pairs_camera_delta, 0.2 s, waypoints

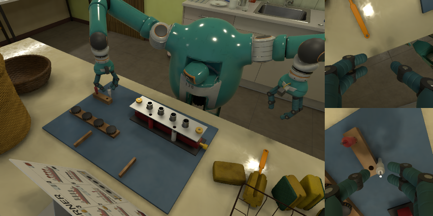R -264 -100 984, -2 74 67, 84 -36 42, 27, tips 0 -23 145, 12 22 146, -12 21 146. L 425 7 741, -2 73 68, -53 -59 61, 37, tips 0 28 146, 12 -27 147, -12 -26 146. Base. Camera 683, 2 -74 -67

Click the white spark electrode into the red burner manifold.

R: position x=+0 y=+10 z=+9 rotation rx=-0.1 ry=+0.0 rz=+0.0 grip=-13 thumb thumb_x=+0 thumb_y=+11 thumb_z=-3 index index_x=+0 index_y=-9 index_z=-2 middle middle_x=+0 middle_y=-8 middle_z=-2 | L: position x=+0 y=+0 z=+0 grip=-1 thumb thumb_x=+0 thumb_y=+0 thumb_z=+0 index index_x=+0 index_y=+0 index_z=-1 middle middle_x=+0 middle_y=+0 middle_z=+0 | base forward=+0 left=+0 turn_left=+0.0
